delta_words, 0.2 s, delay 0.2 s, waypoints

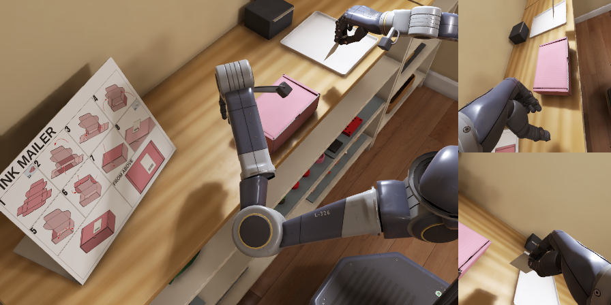R 311 844 1058, -33 90 27, -69 -43 58, 0, tips 15 40 124, 21 51 126, 4 51 126, -12 48 121, -27 49 110. L 41 883 786, -1 99 -14, -8 -14 -99, 38, tips 15 9 121, 20 -41 121, 4 -46 123, -12 -51 122, -28 -53 110. Base. Camera 1816, 1 79 62, 100 -1 0

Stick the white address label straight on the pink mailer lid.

R left 47 down 6 near 79 tipaway 2 cw 1 tipleft 2t501510497i499493497m500497499r499499500l500500500 L right 0 open 1t500501499i500499501m500500500l500500500 B500500500
